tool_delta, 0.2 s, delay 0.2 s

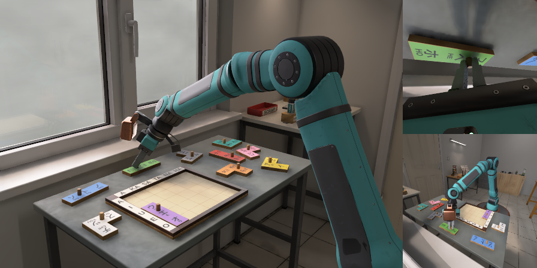R -213 503 1205, -54 84 6, -11 0 -99, 11. Camera 534, 0 31 95, 100 -1 0

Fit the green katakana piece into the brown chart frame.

R486507445507500510489
